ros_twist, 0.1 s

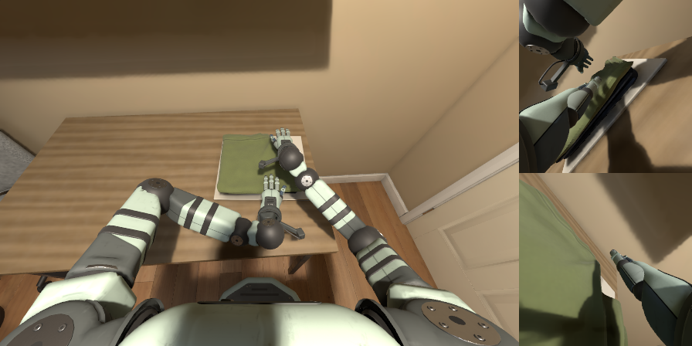R 618 -79 840, 32 -1 -95, 95 0 32, 25, tips 46 87 63, 22 120 81, 4 128 86, -15 122 82. L 417 -45 809, 32 -1 -95, -94 5 -33, 25, tips 47 -87 63, 23 -120 82, 4 -129 85, -15 -122 82. Base. Head 0 55. Camera 127 -1 1403, 57 0 -82, 0 -100 0

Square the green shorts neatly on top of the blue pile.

right_twist: {linear: {x: 0.000, y: 0.000, z: 0.000}, angular: {x: 0.00, y: 0.00, z: 0.00}}
right_gripper: {position: 0.025}
right_thumb: {thumb_x: 0.000, thumb_y: 0.000, thumb_z: 0.000}
right_index: {index_x: 0.000, index_y: 0.000, index_z: 0.000}
right_middle: {middle_x: 0.000, middle_y: 0.000, middle_z: 0.000}
right_ring: {ring_x: 0.000, ring_y: 0.000, ring_z: 0.000}
left_twist: {linear: {x: 0.001, y: -0.020, z: -0.064}, angular: {x: 0.00, y: 0.00, z: 0.00}}
left_gripper: {position: 0.025}
left_thumb: {thumb_x: 0.000, thumb_y: 0.000, thumb_z: 0.000}
left_index: {index_x: 0.000, index_y: 0.000, index_z: 0.000}
left_middle: {middle_x: 0.000, middle_y: 0.000, middle_z: 0.000}
left_ring: {ring_x: 0.000, ring_y: 0.000, ring_z: 0.000}
cmd_vel: {linear: {x: 0.000, y: 0.000}, angular: {z: 0.00}}
head: {pan: 0.00, tilt: 0.00}
